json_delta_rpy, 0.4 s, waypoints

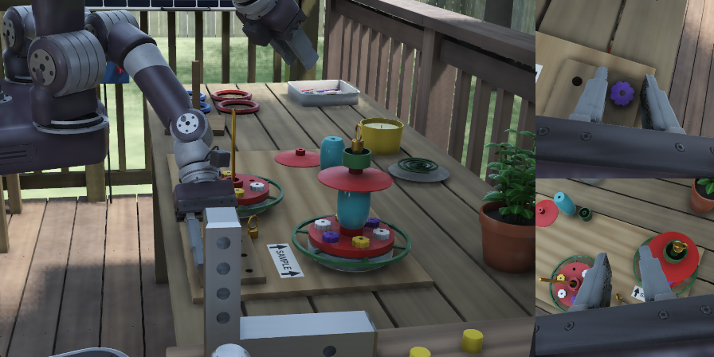R 389 -426 347, 67 19 -72, 27 -96 0, 34. L 211 -500 53, -9 -69 -72, -99 13 0, 39. Camera -167 -1448 557, 42 84 -34, 90 -43 2

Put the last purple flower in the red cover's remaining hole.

{"right": {"position": {"x": 0.0, "y": -0.1, "z": -0.1}}, "left": {"position": {"x": 0.3, "y": 0.7, "z": -9.1}, "rotation": {"roll": -0.1, "pitch": 0.0, "yaw": 0.0}}}
